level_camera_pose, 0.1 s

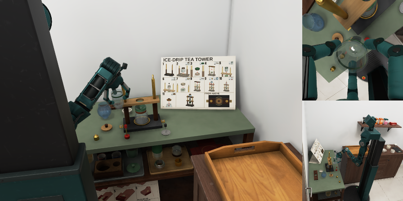R -194 522 1025, 4 94 34, 38 30 -87, 50, tips 0 -33 152, 29 17 152, -29 17 152. Base. Camera 743, -3 47 88, 100 7 0
R452630506504594534538530413050t500500500i500500500m500500500 B500500500

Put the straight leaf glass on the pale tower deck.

R462625511508594534531530410035t500511497i483492494m517491493
